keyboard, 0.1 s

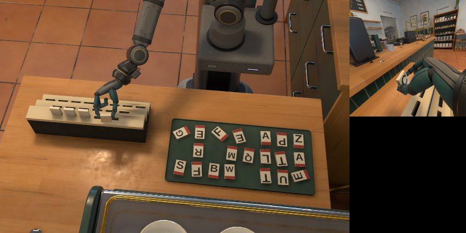R -227 1149 688, 1 56 -83, -99 -12 -10, 18, tips 13 18 105, 13 60 105, 6 38 53. Base. Camera 1334, -1 86 51, 100 1 0

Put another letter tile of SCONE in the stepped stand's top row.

> a7 f6 w9 k2 e2 x15 thumb -1 3 -1 index 0 -2 -1
